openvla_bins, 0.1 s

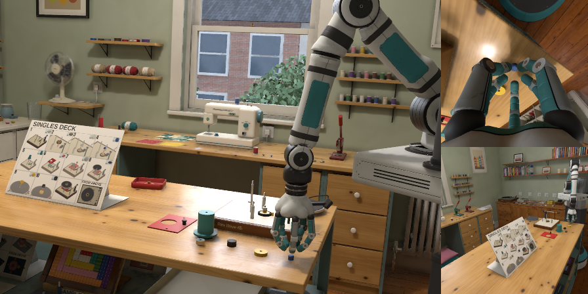R 197 272 1371, -5 98 18, -65 10 -75, 27, tips 0 -22 147, 21 -7 146, 12 17 146, -13 18 146, -21 -6 147. Base. Camera 538, 5 -98 -17

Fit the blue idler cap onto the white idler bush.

128 134 129 128 128 128 44 128 128 128 128 128 128 128 128 128 128 128 128 128 128 128 128 128 128
